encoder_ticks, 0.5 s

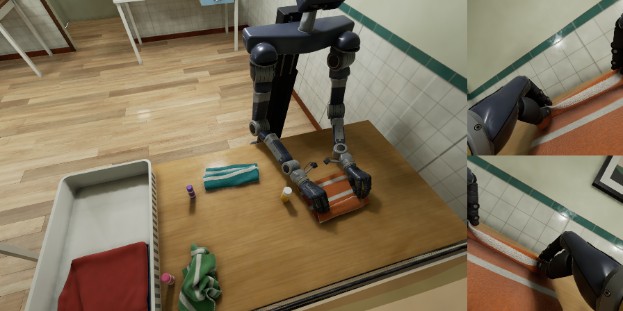R joints 8 21 -21 65 -13 5 26, 686 -95 844, 76 24 -61, 61 6 79, 3, tips 19 37 124, 21 54 127, 4 56 126, -13 48 122, -28 49 109. L joints 17 21 -46 69 -89 -23 111, 671 86 846, 79 -10 -60, -61 -5 -79, 0, tips 12 -36 124, 21 -50 126, 1 -52 128, -13 -48 122, -27 -49 109. Torso joints 555. Base. Camera 931 -574 1733, -58 15 -80, 26 97 -1
2138,2284,1805,2791,1903,2107,2343,3,19,37,124,21,54,127,4,56,126,-13,48,122,-28,49,109,2236,2291,1527,2829,1037,1781,3314,0,12,-36,124,21,-50,126,1,-52,128,-13,-48,122,-27,-49,109,555,0,0,2048

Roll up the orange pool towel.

2195,2256,1736,2838,1898,2066,2365,0,19,67,110,19,31,116,5,45,121,-13,48,122,-28,49,109,2243,2249,1543,2876,1112,1795,3210,0,19,-67,110,19,-31,116,5,-38,120,-13,-47,122,-27,-49,109,555,0,0,2048
